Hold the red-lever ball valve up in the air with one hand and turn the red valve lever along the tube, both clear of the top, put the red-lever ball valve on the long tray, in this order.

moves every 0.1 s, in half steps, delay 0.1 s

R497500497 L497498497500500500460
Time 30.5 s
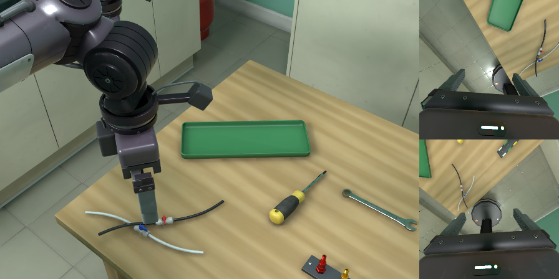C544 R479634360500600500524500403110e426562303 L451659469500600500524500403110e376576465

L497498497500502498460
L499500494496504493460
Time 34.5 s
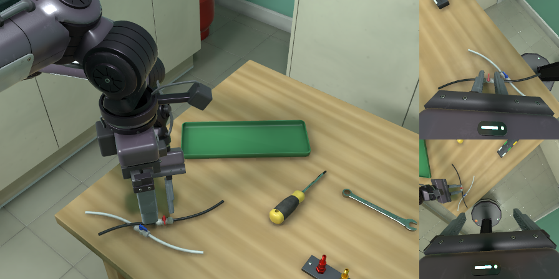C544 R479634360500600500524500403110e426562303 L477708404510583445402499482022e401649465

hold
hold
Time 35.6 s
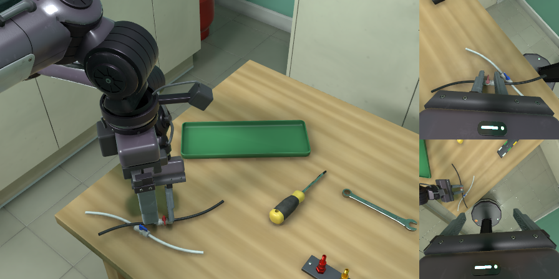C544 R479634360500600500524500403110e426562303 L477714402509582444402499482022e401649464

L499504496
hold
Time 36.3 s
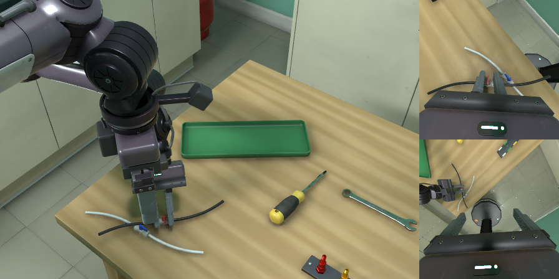C544 R479634360500600500524500403110e426562303 L477715401509582444402499481019e401650464

hold
hold
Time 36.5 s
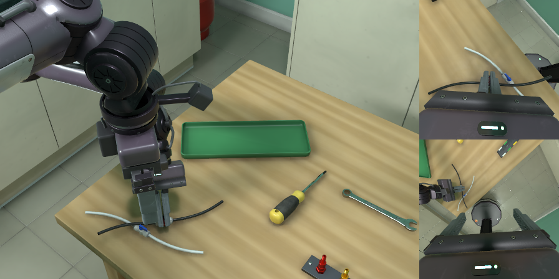C544 R479634360500600500524500403110e426562303 L477715401509582444402499481003e401650464

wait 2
R500502500506500501460 L498488498
R505508505513500503460 L500476498
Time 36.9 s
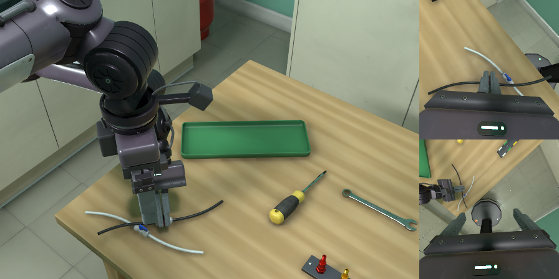C544 R479634360500600500524500403110e426562303 L477715402509582444402499481003e401650464

R512514510520502506460 L503462495496500499500
R519520514528502508500 L509452494489498496500
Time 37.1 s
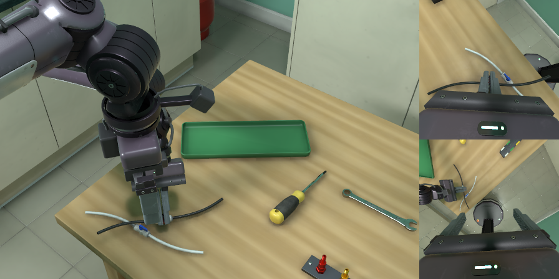C544 R480634361499600503524503403110e428564300 L477714402510582444402499481003e401649464

R522524518535500509500 L517450494480496494500
R523524520537500508460e549562444 L525452492472496492500
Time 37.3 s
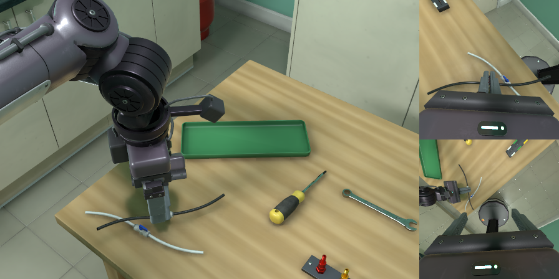C544 R482637363496599515523515404095e432567295 L478708401511580441402499481003e400648465

R521524520535502509460 L531454491467496489500
R521522520535502511464 L531454493465494489500
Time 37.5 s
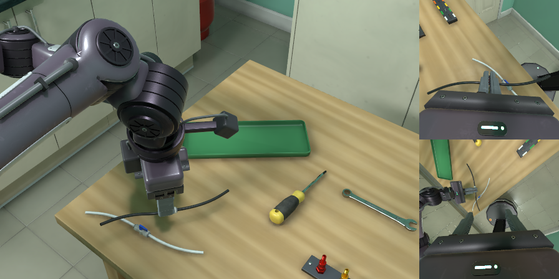C544 R485640365492596528522529407066e437574288 L481703400514573433402500479003e399648466

R521520520537502510500 L531454493465494489500
R523520520537502508500 L531454493465494489500
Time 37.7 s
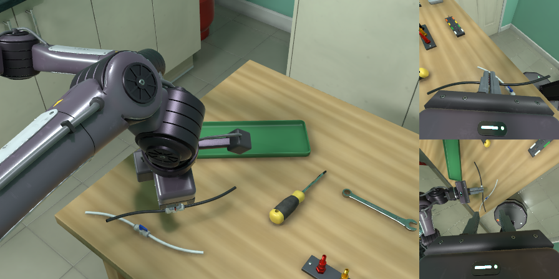C544 R488643368489591540520542411037e441580283 L485698400518563425403501477003e398650466

R522520518537500508500 L531456491465494489500
R522520518535500511500 L531454493464492487500
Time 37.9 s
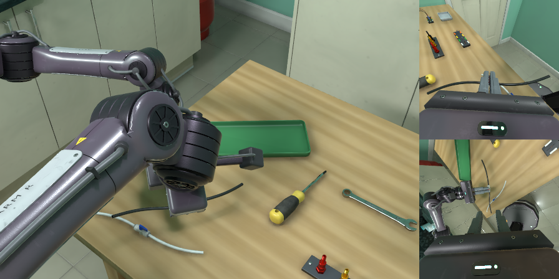C544 R490644370487586550518551416030e444587277 L488694399521554419403502475003e398652465

R523520520535502511500 L532454495462492488500
R523520520537502508500 L532454497463494490500
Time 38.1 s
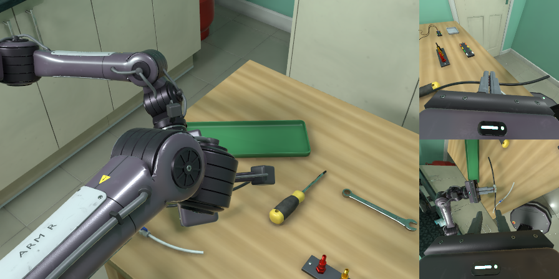C544 R493647372483576563515565426030e446594274 L493688398527539412404503472003e398654464

R522518518537502508500 L532452495465494489500
R522518516537502510500 L530452495465494489500
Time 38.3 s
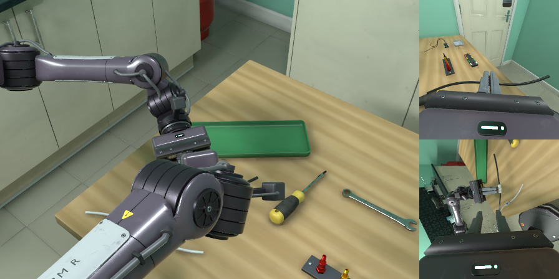C544 R496650375480566573512575435030e448602272 L496683398530525408405502469003e398656462

R522518516535502511500 L528452496464494487500
R524516517535502509500 L530454497464494487500
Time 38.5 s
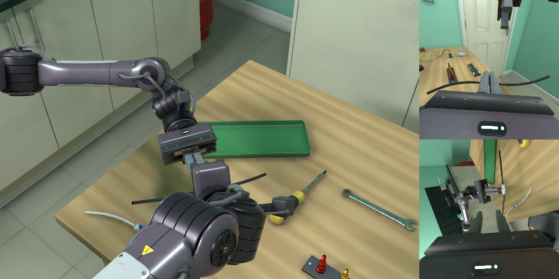C544 R499652377479554581509584446030e449609270 L500678398533511406406502467003e400658460

R524516517537502508500 L529454500465494489500
R522518518537502510500e511584520 L529452500465494489500
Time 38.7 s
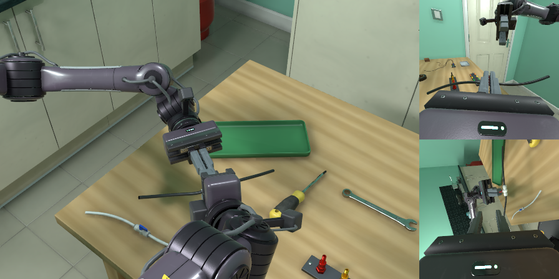C544 R502654378477542588505590458030e450616270 L504673398535497406406502465003e401660457

R522516516535500511500e511582532 L529452500463494490500
R524516515535500509500e509574539 L529454500463494490500
